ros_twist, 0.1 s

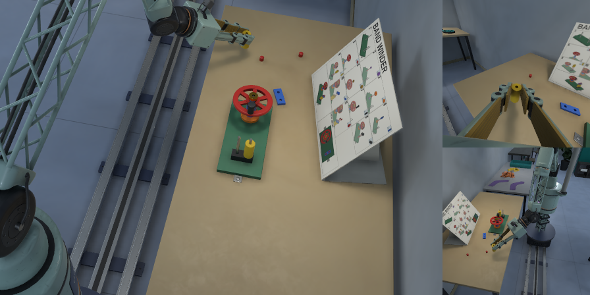R 843 586 100, 85 9 -52, 10 -100 -1, 26. Base. Camera 199 -626 1331, 27 53 -80, 93 -36 7

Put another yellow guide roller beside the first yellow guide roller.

twist: {linear: {x: -0.088, y: -0.184, z: 0.114}, angular: {x: -0.03, y: 0.00, z: -0.33}}
gripper: {position: 0.001}
cmd_vel: {linear: {x: 0.000, y: 0.000}, angular: {z: 0.00}}
